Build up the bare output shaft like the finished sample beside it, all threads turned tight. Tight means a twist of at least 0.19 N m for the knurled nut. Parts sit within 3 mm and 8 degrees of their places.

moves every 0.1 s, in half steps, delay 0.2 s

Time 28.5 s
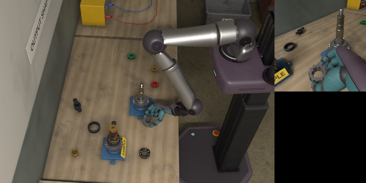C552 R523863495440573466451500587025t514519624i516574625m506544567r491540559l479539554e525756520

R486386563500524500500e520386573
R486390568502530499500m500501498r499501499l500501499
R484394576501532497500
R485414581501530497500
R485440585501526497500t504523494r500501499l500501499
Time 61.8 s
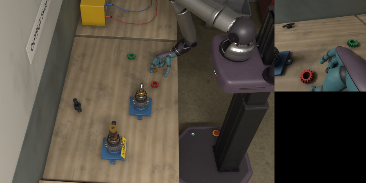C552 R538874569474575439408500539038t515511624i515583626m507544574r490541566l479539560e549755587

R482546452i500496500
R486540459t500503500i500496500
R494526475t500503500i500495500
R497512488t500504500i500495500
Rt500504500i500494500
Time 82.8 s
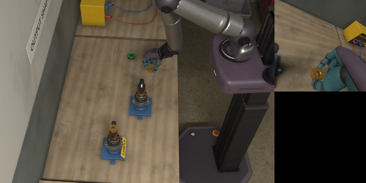C552 R525848556499600499414500551016t516524624i515566625m507544563r490541557l478541552e538713522

R470414396500466500500
R468428397500470500500
R469450399500474500500
R472476411500480500500
R478500431
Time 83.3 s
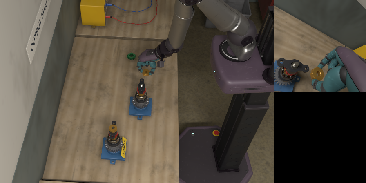C552 R518832535500600500405500530017t516524624i515566625m507545562r490542556l478542551e555696509

R487510456500492500500
R493510478
hold
hold
R502498503
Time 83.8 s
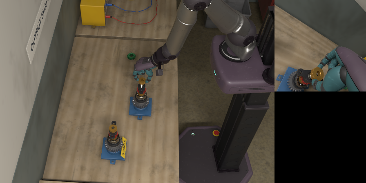C552 R515833525500600500403500523017t516524624i515566625m507545562r490542556l478542551e556696503

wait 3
R502498503
hold
hold
R502500503
R500506504
R500510504
R499512503
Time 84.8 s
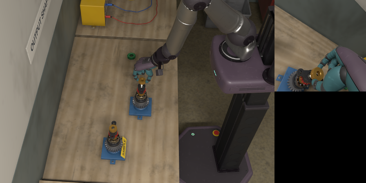C552 R515833525500600500403500523017t516524624i515566625m507545562r490542556l478542551e556697503

R501512502
R501514502
R502514503
R501514502
R501514502
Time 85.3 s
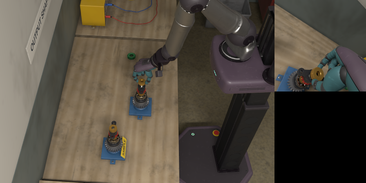C552 R514836525500600500403500523017t516524624i515566625m507545562r490542556l478542551e553699503

R503512501
hold
Rt502514497r500501499
hold
hold
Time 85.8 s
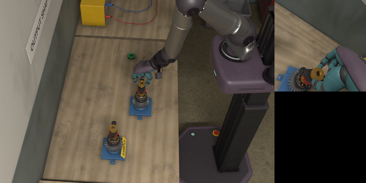C552 R514838525500600500403500523017t516524624i515566625m507545562r490543555l478542551e551701502

Rt500508498i501492498m500500501r500499501l500500501
Rt500497500i500503500m500500502r500499502
Rt499495500i501505500m500500503r500499503l500499502
Rt493497500i506503500
R502500503t487501500i513498500m500500502r500500502l501499502
Rt483507500i516493500m500499502
Rt488509500i511492500r500500502
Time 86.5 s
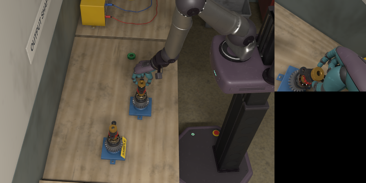C552 R514838525500600500403500523022t508520624i523570626m507545565r490542559l478541553e551702502

Rt496510500i503491499l500500501
Rt505511500i496489498m500500501
Rt510512499i493487497l500500501
Rt511508500i493490497
Rt511507500m500500501r500500501
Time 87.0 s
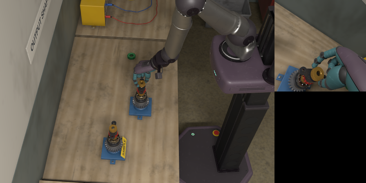C552 R514838525500600500403500523006t499531624i532559625m507544568r490542561l478541555e551702502

Rt512507499i493491496
Rt512508498i492491496
Rt513508498i491491496
Rt513509497i491490496l500500501
Rt513511497i492489496
